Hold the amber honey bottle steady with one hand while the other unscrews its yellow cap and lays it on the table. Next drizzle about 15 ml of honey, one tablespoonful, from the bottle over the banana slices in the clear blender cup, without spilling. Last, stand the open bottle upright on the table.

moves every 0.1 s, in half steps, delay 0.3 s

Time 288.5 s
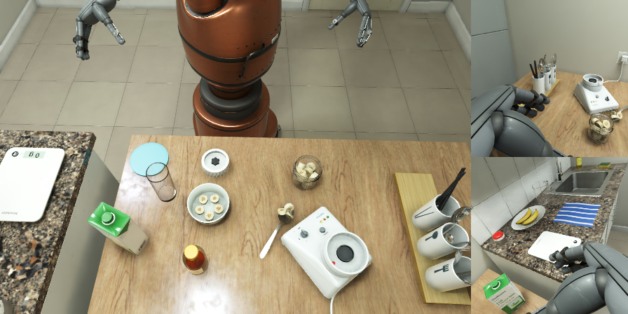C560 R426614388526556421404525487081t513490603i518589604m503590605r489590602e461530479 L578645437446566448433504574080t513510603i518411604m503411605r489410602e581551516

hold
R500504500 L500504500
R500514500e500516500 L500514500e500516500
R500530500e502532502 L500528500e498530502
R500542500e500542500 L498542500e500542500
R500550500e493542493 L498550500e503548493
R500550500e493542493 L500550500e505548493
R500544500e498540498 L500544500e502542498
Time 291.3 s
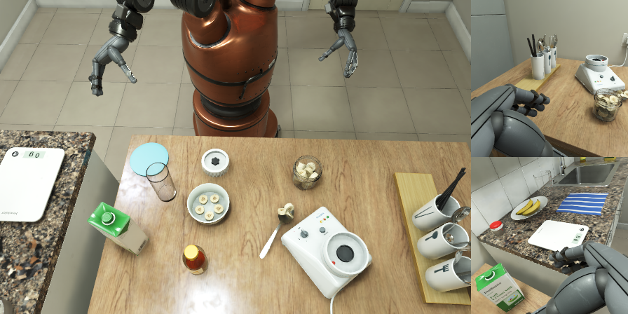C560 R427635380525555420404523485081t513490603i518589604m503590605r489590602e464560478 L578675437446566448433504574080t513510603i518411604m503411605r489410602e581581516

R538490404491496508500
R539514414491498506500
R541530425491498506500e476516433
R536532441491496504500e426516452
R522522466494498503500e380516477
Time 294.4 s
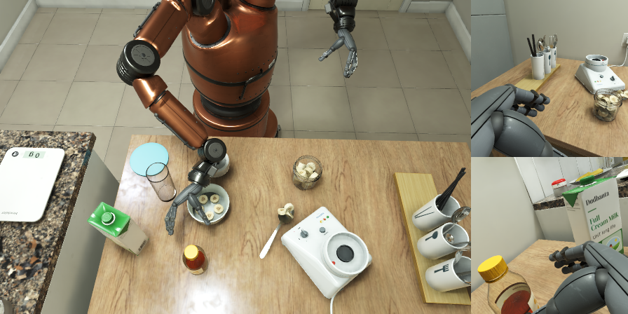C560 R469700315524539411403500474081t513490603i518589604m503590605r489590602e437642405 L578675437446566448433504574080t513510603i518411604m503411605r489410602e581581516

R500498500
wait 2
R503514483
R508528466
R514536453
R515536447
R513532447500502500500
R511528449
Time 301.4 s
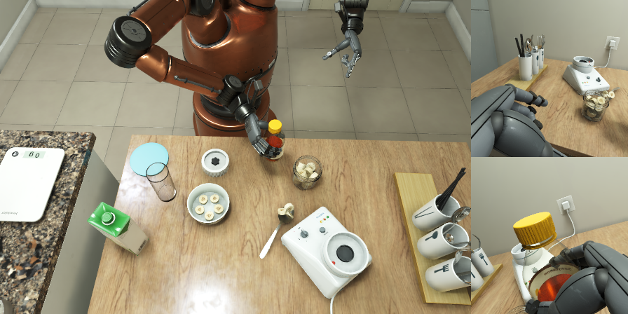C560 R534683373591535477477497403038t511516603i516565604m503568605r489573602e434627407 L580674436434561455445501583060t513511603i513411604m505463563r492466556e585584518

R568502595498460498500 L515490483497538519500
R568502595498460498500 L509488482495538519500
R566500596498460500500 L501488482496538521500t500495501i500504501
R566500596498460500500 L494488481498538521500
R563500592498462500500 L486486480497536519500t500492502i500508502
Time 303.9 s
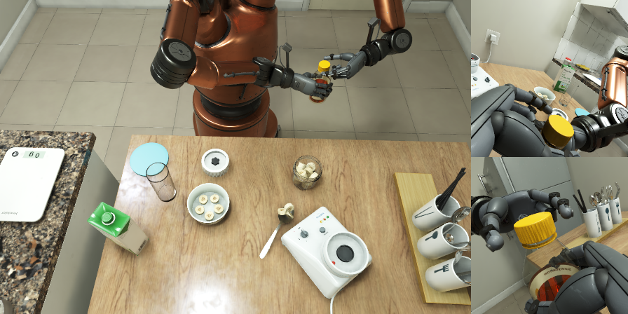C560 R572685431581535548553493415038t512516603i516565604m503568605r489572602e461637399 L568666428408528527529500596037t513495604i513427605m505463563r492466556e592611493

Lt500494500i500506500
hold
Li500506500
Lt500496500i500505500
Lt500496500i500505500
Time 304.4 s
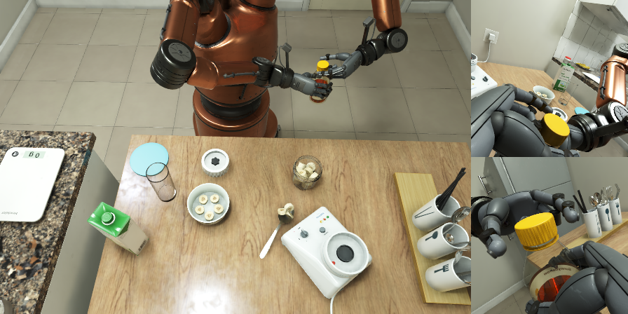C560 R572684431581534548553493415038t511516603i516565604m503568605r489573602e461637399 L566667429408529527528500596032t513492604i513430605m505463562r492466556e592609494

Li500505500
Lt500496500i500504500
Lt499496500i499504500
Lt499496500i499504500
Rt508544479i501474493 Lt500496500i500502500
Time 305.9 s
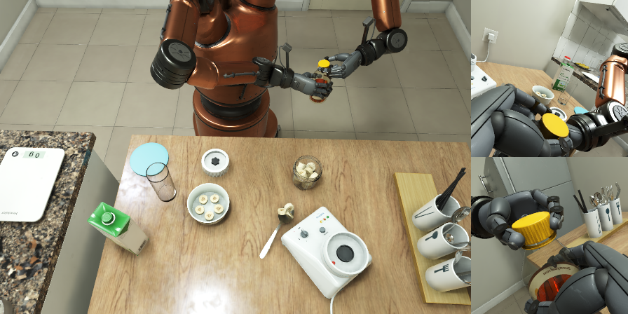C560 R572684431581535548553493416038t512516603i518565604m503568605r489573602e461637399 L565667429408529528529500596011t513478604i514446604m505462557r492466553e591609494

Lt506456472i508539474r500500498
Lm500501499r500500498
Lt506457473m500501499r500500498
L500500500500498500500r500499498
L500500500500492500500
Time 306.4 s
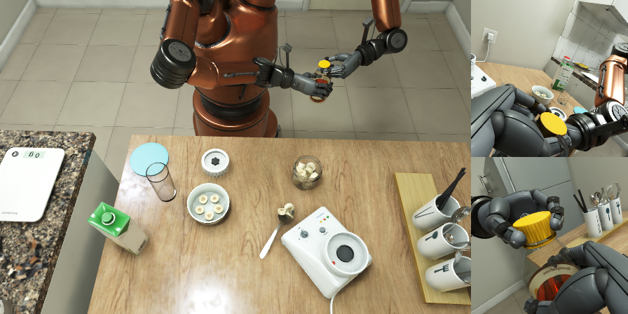C560 R572685431581535548553493416038t513516603i518565604m503568605r489572602e461637399 L565667429408528528529500596010t513476604i513445604m505461554r492466550e591609494

L500500502498484500500
L500500502498474500500m500501499r500499499e502474524
L500500502498468500500
L500500502498466500500
L501500504496464501500
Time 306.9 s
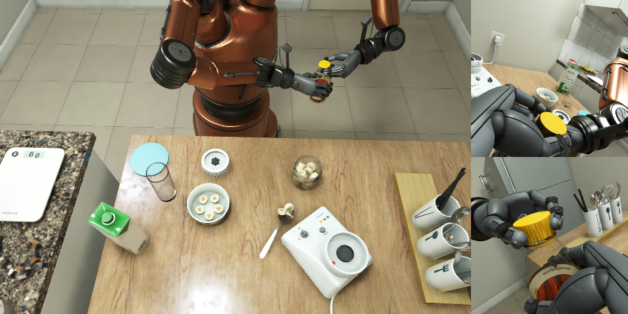C560 R572685431580535548553494416038t513516603i518565604m503568605r489572602e461637399 L565667429407528523524500597010t513476604i513445604m505461553r492465548e592608496

L501500504496464501500
L501500504498464500500
L500500502498464502500
L500500502498462502500
L500500502498462500500
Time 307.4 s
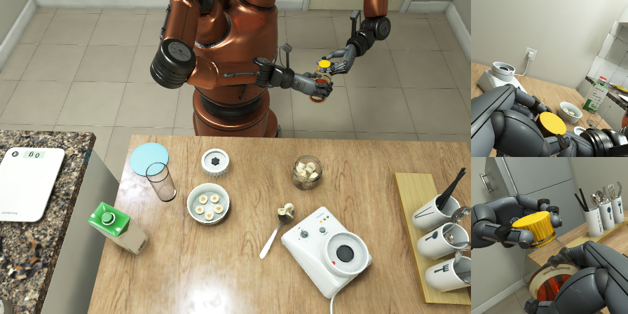C560 R572685431580535549554494416038t512516603i518565604m503568605r489572602e461637399 L565667428404528491491503600010t513476603i514446604m505459554r492464547e593601504

L501498504498462500500
L501500504496462503500
Rt510544480r500491499 L500500502496462503500
L500500502498462500500
L498500502498462500500
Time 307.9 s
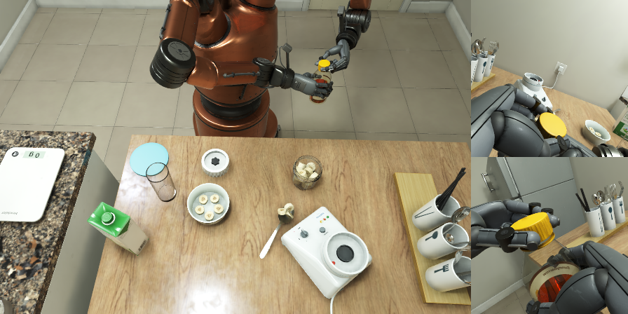C560 R572685431579535550555493417038t510516603i519564604m503568605r489573602e461637399 L565667428412527461461505592010t512477604i514448604m505460553r492464547e594597512

L497500505496464503500
L497500505496464503500
L496500503498464500500
L496500503498466500500
L496500503498472502500
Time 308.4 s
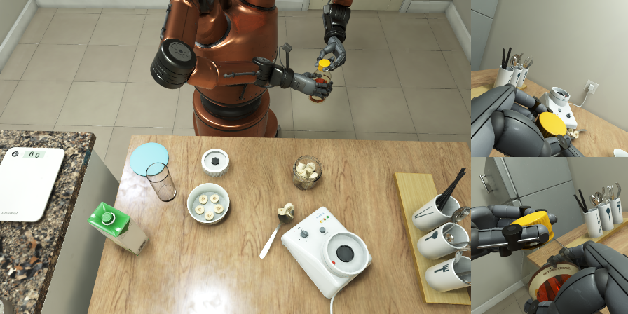C560 R572685431581535548553493416038t513515603i519564604m503567605r489572602e461637399 L565667427429524434434507575009t514477603i514448604m505460552r492464547e594595514

L496500503498480502500
L496500503498490500500
hold
hold
L498500500t504465482i504530483
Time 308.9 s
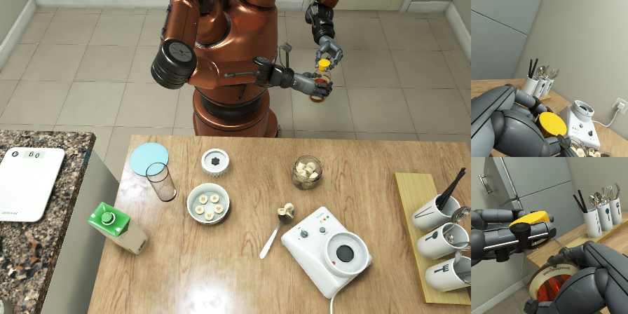C560 R572685431581535547553493415038t512515603i519564604m503567605r489572602e461637399 L566667427447524419417507556009t514476603i514448604m505460552r492464547e591594509

Lt501487496i501511496m500500501
Lt500501500i500499500
Lt500503500i500497500
Lt500505500i500497500
Lt499514500i499487500m500500502r500501504
Lt499511501i498485500m500502505r500502505
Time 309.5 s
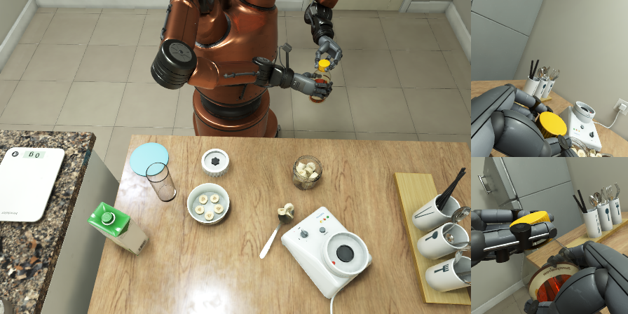C560 R572685431581535547553493415038t512515603i519564604m503567605r489572602e461637399 L566667427448524418417508555012t514478604i515445605m505460553r492464547e591594508

Li498486500m500503508r500502505
Rt506545479i498475493r501491499 Li499498500m500502505r500501504
Lm500500503r500500503
L500496500t500499500i500504500m500500504
L500486500504506497500
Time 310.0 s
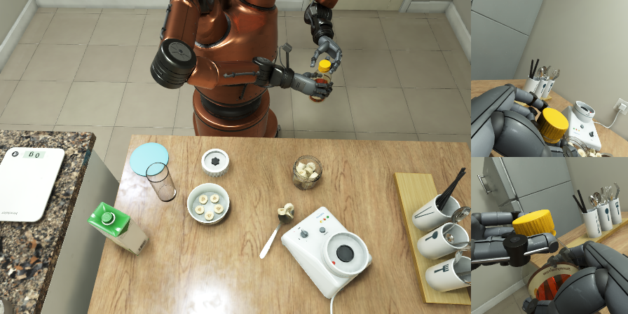C560 R572684431581535547553493415038t515515604i518564604m503567605r489571602e461637399 L566667427447523418417507555032t513490604i513428605m505462558r492466552e591595508

L500476498507514495500m500501504
Rt502545480 L502466498511524492500
L502462498514532489500
L504466499517540483500
L508476501518546478500m500500499
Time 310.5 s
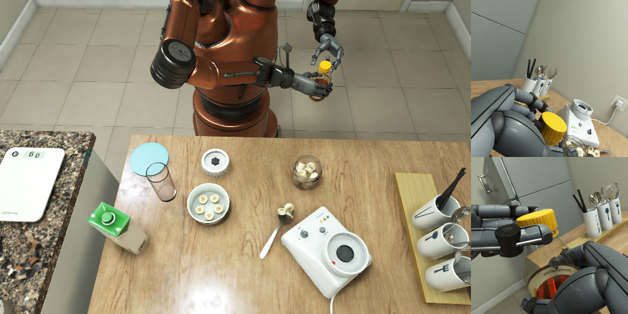C560 R572684431581534548553493415037t517516603i516564604m503566605r489570602e461637399 L566664427444526421420508560030t513490604i513431605m505463563r492466555e589591511

Rt502544480r501492499 L510482500518548474500m500500498
L510486498515548473500e486486501
L506486497515550471500e473482474
L497486494514556467500e471488461
Rt502544480m502485495 L497490494511562461500e475496454
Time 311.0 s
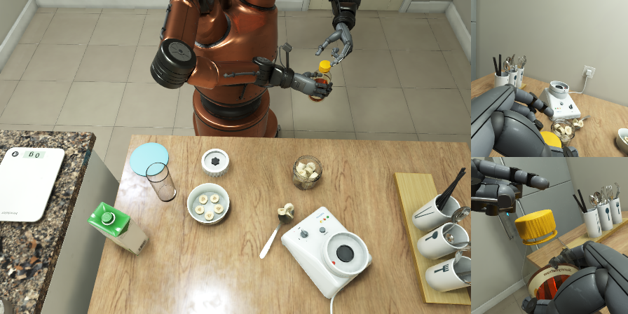C560 R572685431581535548553493415037t516516604i516564604m503566605r489570602e461637399 L566658428426547452449507586029t513490604i513431605m505464564r492466555e586583522

L495494497509566460500
L493496497505566459500
L491498497498566458500
L491498497493566459500
L492498499489566459500
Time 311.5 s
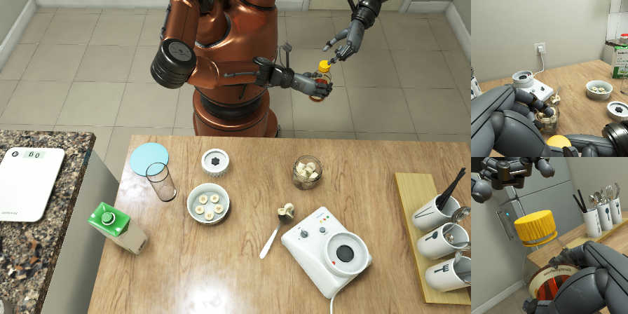C560 R572684431581535548553493415037t514516603i516564604m504566605r489571602e461637399 L567656428433574498502505600029t513490604i513431605m505464563r492466555e579581512

L492498499485566462500
Rt502544480 L492496501481566465500
L492498501480566469500
L492498501480568477500
L494500503481572483500
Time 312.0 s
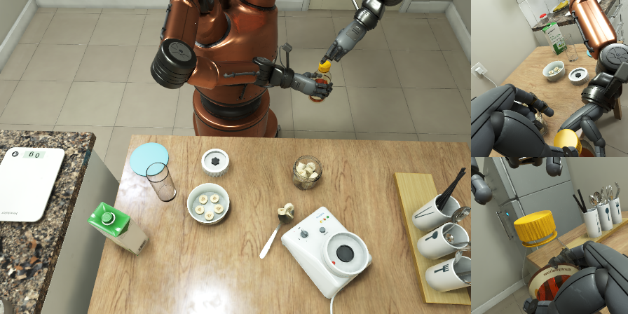C560 R572685431581535548553493415037t514516603i516564604m504566605r489571601e461637399 L567656428473594522561499579029t513490604i513431605m505464563r492466555e575583502

L496500503484574489500
L496502503486574492500e494520469
L496504503489574494500
L496508503491574497500
L498510502496568499500
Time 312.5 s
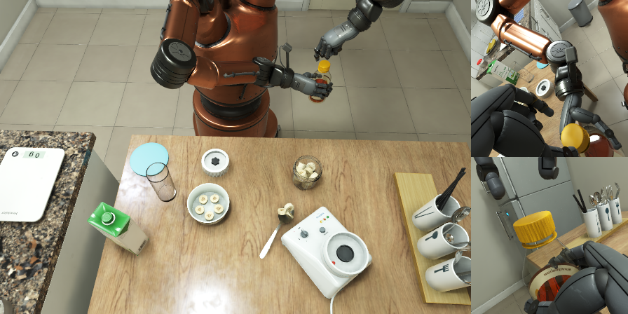C560 R572685431581535548553493415037t512516603i516564604m504567605r489571601e461637399 L567656428503599511596494526029t513490604i513431605m505464563r492466555e574586497

L498512502498560498500
L496510503500552498500
L496510503500544498500
L498510502500534500500
L500516500500524500500
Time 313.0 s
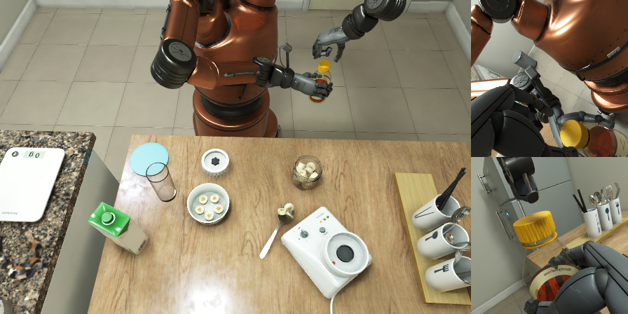C560 R572685431581535548553493415037t512516603i516564604m504567605r489571601e461637399 L567658428508600500593492463029t513490604i513431605m505464563r492466555e573593488

L502526500500512500500
L502530500500504500500t500495500i500505500
L502518502
L500504502t500495500i500505500
Lt500496500i500505500
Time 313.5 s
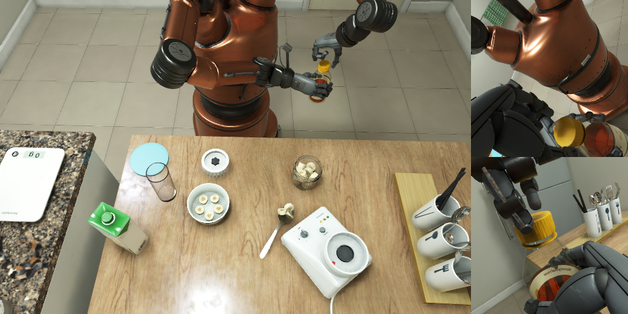C560 R572685431581535548553493415037t512516603i516564604m504567605r489571601e461637399 L567662428508600497579492439029t513490604i513431605m505464563r492466555e571597483

Lt500496500i500505500
Lt500501500i500505500
Li500505500
Li500505500
Lt500496499i500503499
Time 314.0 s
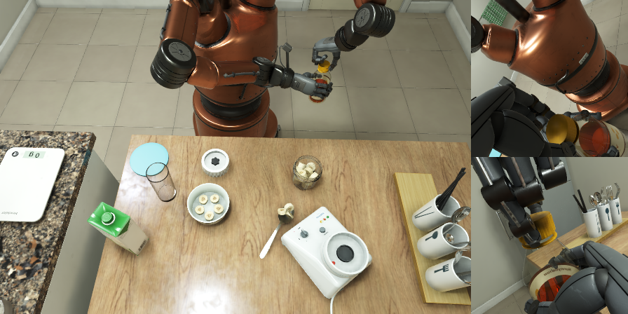C560 R572684431581535548553493415037t512516603i516564604m504567605r489572601e461637399 L567665428508600497578492438020t513484605i513439605m505464563r492466555e572598483

Lt500489499i501508498m500500498r500500499
Lt501483497i502514496m500500497r500500497
Lt501482496i502516495
Lt501482496i502518495m500500497
Lm500500497r500500498
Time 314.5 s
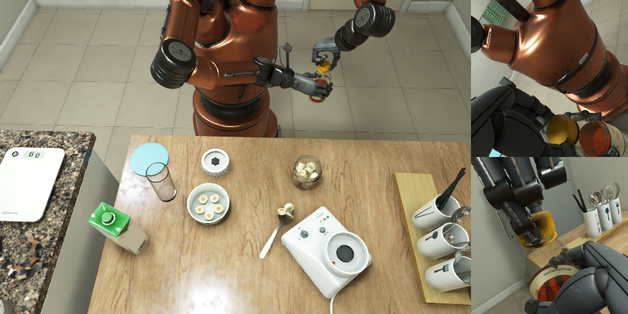C560 R572684431581535548553493415037t512516603i516564604m504567605r489572601e461637399 L567665428508600497578492438018t513484604i513443605m505464562r492466555e572598483

Lr500500498
Lm500500497r500500498
Ri501475494m499485494r501491499
Lm500500497r500499498
hold
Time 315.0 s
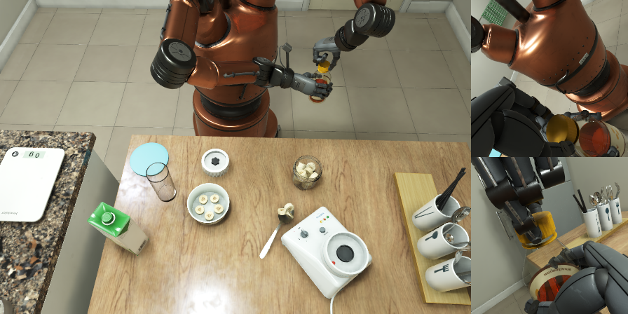C560 R572685431581535548553493415037t512516603i516564604m504567605r489572601e461637399 L567665428508600497578492438016t513483605i512443605m505464557r492466551e572598483

hold
Lm500499499r500499498e515510503
Le528520507
Le532524506
Le532526506
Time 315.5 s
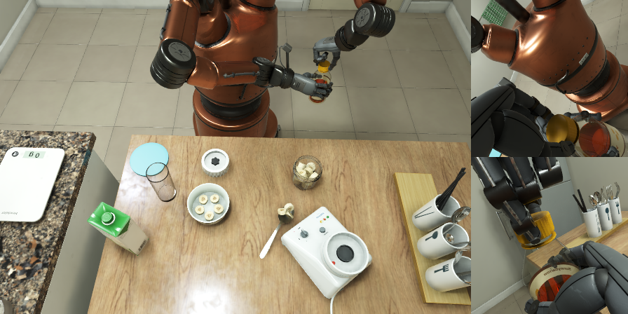C560 R572684431581535548553494415037t512516603i518564604m503567605r489572601e461637399 L567665428508600497578492438016t513483605i512443605m505464554r492465548e572598483

L498498500500500500500e529526505
Le527530505
L500500502e527532503
Le527534503
L500498500500492500500e523526506
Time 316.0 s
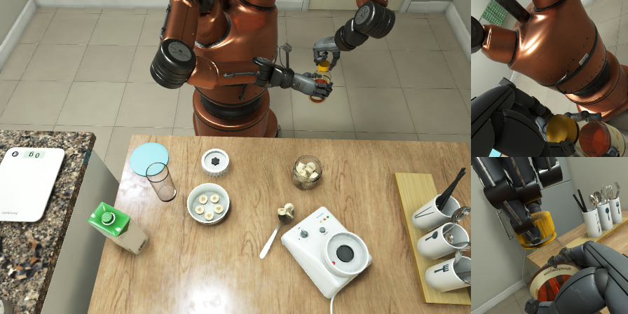C560 R572684431581534548553494415037t512516603i518564604m503567605r490572601e461637399 L567665428508600497578492438017t513483605i512443605m505463553r492464547e580604485

L500498500498472500500e524510518
L500498500496448503500
L500498500494424503500
L500496498492406503500
L500496498492400503500
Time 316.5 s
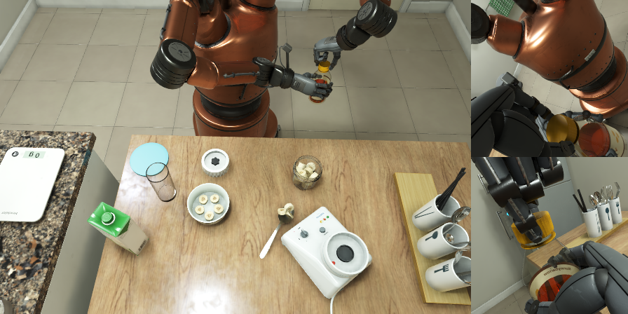C560 R572685431581535548553494415037t512516603i518564604m503567605r490572601e461637399 L567665428509600497586491450017t513483605i512443605m505463553r492464547e587610487

L500496498492400503500
L499496496492398503500
L499496496491398504500
L502496498491398504500
L500496498492406503500
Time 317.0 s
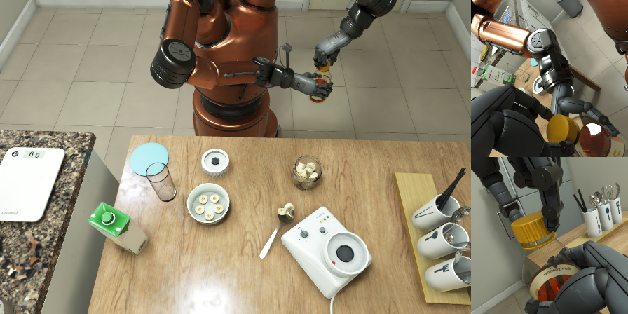C560 R572684431581535548553493415037t512516603i518564604m503567605r490572601e461637399 L567665428509600498594492534017t513483605i512443605m505463553r492464547e593599505

Rt505544481 L499498496492420503500
L499498496492430501500
L500496498494436501500
L498496498494444501500e407456478
L497498496496452501500
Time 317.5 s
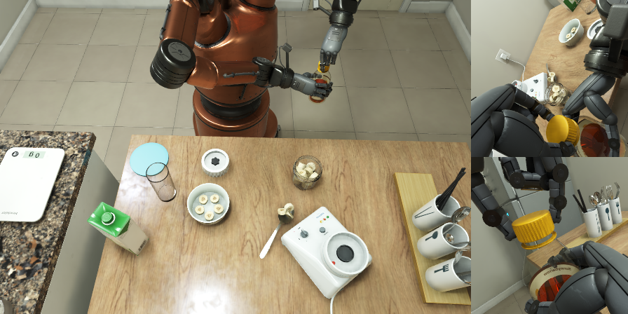C560 R572685431581534548553494415037t512516603i518564604m503567605r490572601e461637399 L567665428508600499536498593017t512483605i512444605m505463553r492464547e580580516

L497498496496454503500
L497498496496452501500
L498500498496446501500
L500498498496440501500
L499498496496436499500
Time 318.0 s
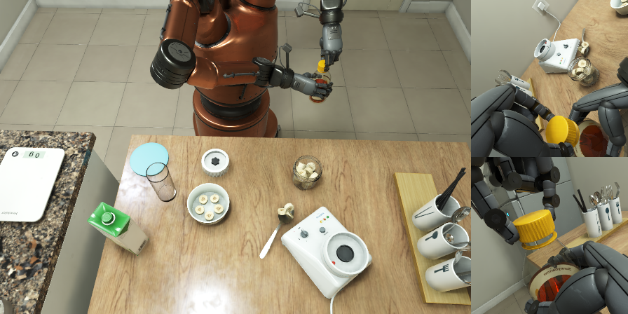C560 R572684431581534548553493415037t512516603i518564604m503567605r490572601e461637399 L567665428507600499487502599017t510483604i512444605m505463553r492464547e555569510

Rt506544480r500491499 L499500496496424499500t505482496m500499499r500499500
L497500496496410501500e355556451
L498500498494402501500
L498500498494398501500
L498502498494398501500
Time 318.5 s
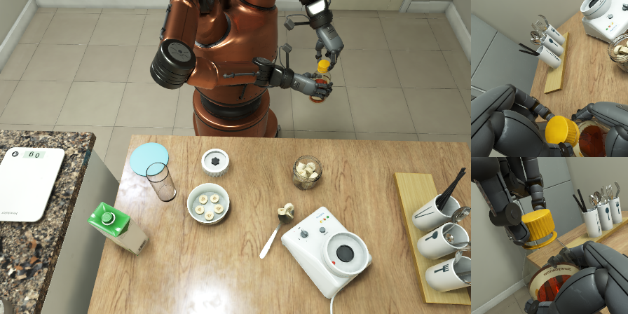C560 R572685431581534548553494415037t512516603i518564604m503567605r489572601e461637399 L568665428507600499431505572017t510483604i512444605m505462553r492464547e520571499

L496504499494400503500e461578442
L496504499494400503500
L498504500494398503500t506482496i503516495
L496504501494398503500
L496504501495400505500
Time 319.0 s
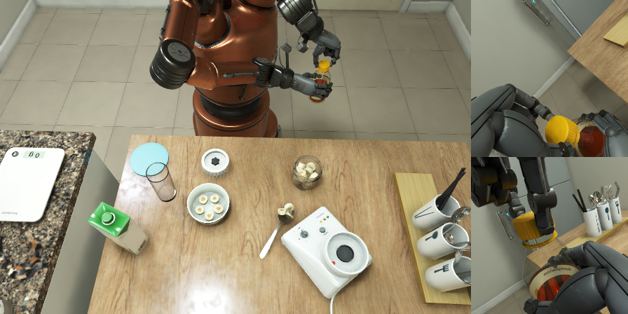C560 R572685431581534548553494415037t513516603i518564604m503567604r489572601e461637399 L568664428507600497401506486017t511483604i512443605m505462552r492463547e496590486

L496502501495400505500
L496500501495400505500
L496498501497416505500
L496496501497436505500t501483496
L496498501498464502500
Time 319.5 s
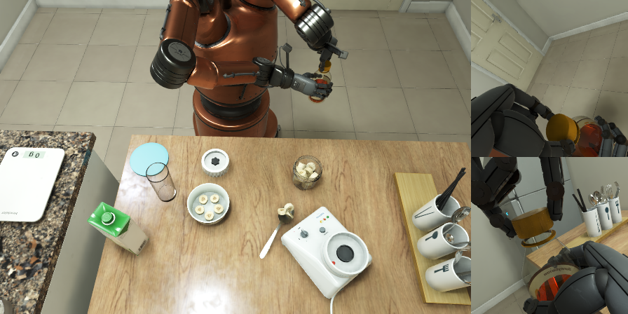C560 R572685431581534548553494415037t514516603i518564604m503567604r489571601e461637399 L568663429508600497454501411017t514482605i513443606m505462552r492463547e506604471

L498500500500486502500
hold
hold
L498490500500510500500
L498478500500518500500
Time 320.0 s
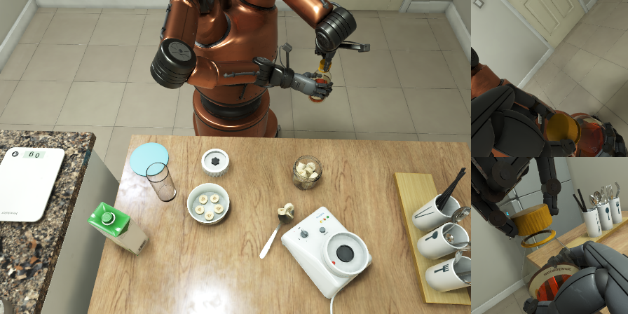C560 R572684431581535548553494415037t514516603i518564604m503567604r489571601e461637399 L567663429508600497492498400017t514482605i513443606m505462552r492463547e517608466

Rt503544481m501484495r501491499 L498470500500528500500
L498466500502538500500t500483496i502518494
L498464502500548498500
R499498496 L498464502500556498500
R498496478498504500500 L498470500500564498500e454466537
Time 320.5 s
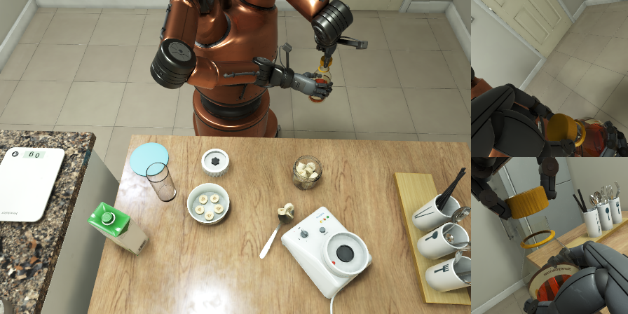C560 R572684431581535548553494415037t513516603i518564604m503567604r489571601e461637399 L567658428507600496476498403017t514482605i513443606m505462552r492463547e515605468

R495496452500508500500 L500482498500570500500
R491498426500512500500 L507496493500570500500
R488496409500516502500 L515510483500568498500
R482496398500516502500 L530532464502562498500
R475496395500516500500 L545552445502558500500
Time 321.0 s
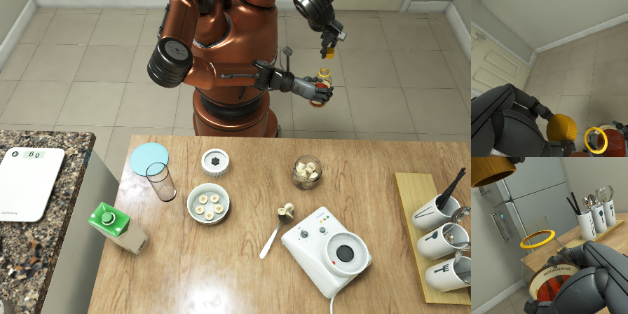C560 R572684424582535545550493413037t512516603i518564604m503567604r489572601e459636399 L567651428503600493427498431017t514483605i512443605m505462552r492463547e505596477

R471498395500518500500 L553562434502558500500
R467496398500518502500 L551566432500558500500
R462494401500516502500 L547568435500558498500t499483496i503517495
R456494402500516500500 L547570435500560498500
R450498405500516500500 L543572433502564498500
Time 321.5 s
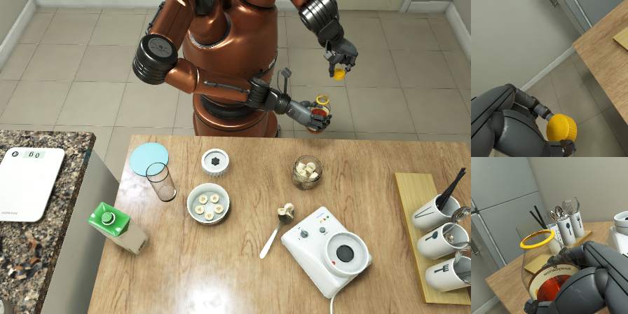C560 R566684396588535531536494407037t512516603i518564604m503567604r489572601e450635401 L578663415499600495402499482017t514483605i512443605m505462552r492463547e509594476

R449498408500516502500 L541574434502566498500
R446496414500516502500 L538578438500568498500
R448494424500514500500 L534582443500568498500
R459496442500510500500 L530578450500566498500
R470498459500508500500 L525574459499564496500
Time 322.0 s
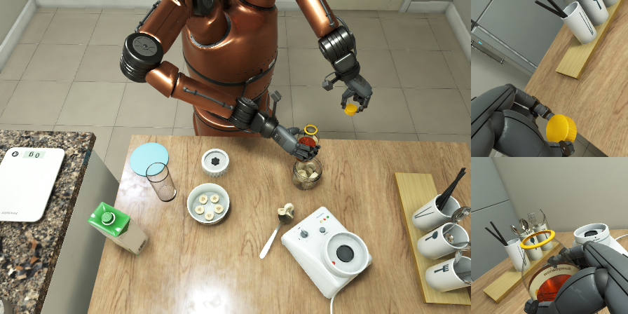C560 R554684369591536518522495402037t512516603i518564604m503567604r489572601e441636404 L589683398498600498408499540017t512482605i513443606m505462552r492463547e527601468

R484498480 L521564470499556496500
L518558478500548498500
L514556485498534500500
L509558492498522500500
L504562497500512500500
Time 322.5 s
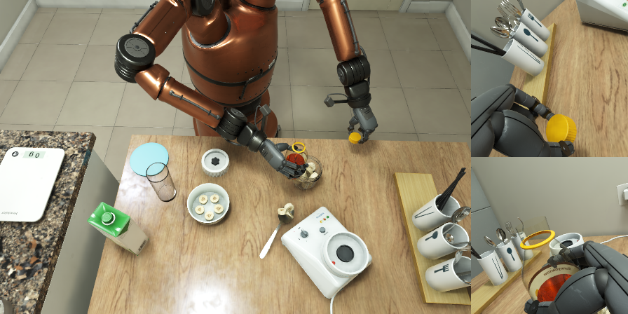C560 R546683357592536512514495401037t512516603i518564604m503567604r489572601e435638406 L595703386500600501446500584017t512482605i513443606m505462552r492463547e555613466

Rt505544480 L502560500
L500556500
L498546500498500500500
L500526502t502483496
hold
